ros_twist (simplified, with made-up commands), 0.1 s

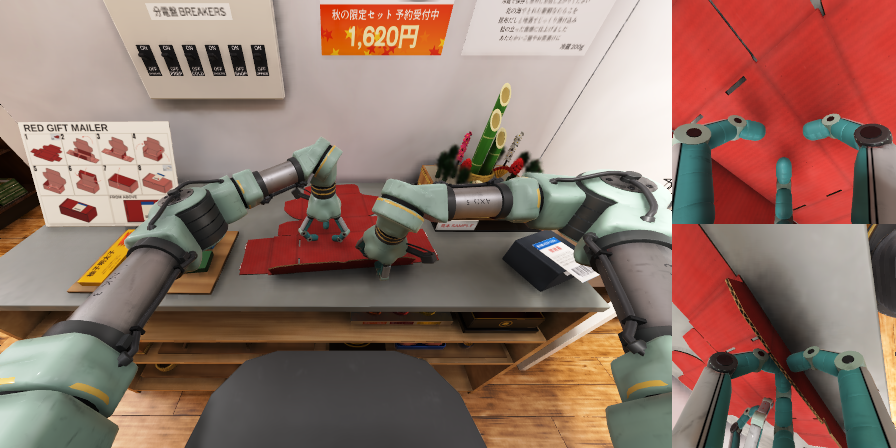R 479 -101 41, 31 2 -95, -54 83 -16, 2, tips 0 -8 132, 10 6 132, -6 3 131. L 587 29 18, 0 0 -100, 100 -3 0, 45, tips 0 31 132, 26 -15 132, -27 -16 132. Base. Head 0 42. Camera 111 0 497, 74 0 -67, 0 -100 0

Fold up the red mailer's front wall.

right_twist: {linear: {x: -0.037, y: -0.013, z: -0.001}, angular: {x: 0.00, y: 0.00, z: -0.20}}
right_gripper: {position: 0.000}
right_thumb: {thumb_x: 0.000, thumb_y: 0.000, thumb_z: 0.000}
right_index: {index_x: 0.000, index_y: 0.000, index_z: 0.000}
right_middle: {middle_x: 0.000, middle_y: 0.000, middle_z: 0.000}
left_twist: {linear: {x: -0.001, y: -0.003, z: 0.001}, angular: {x: 0.00, y: 0.00, z: 0.00}}
left_gripper: {position: 0.045}
left_thumb: {thumb_x: 0.000, thumb_y: 0.000, thumb_z: 0.000}
left_index: {index_x: 0.000, index_y: 0.000, index_z: 0.000}
left_middle: {middle_x: 0.000, middle_y: 0.000, middle_z: 0.000}
cmd_vel: {linear: {x: 0.000, y: 0.000}, angular: {z: 0.00}}
head: {pan: 0.00, tilt: 0.00}
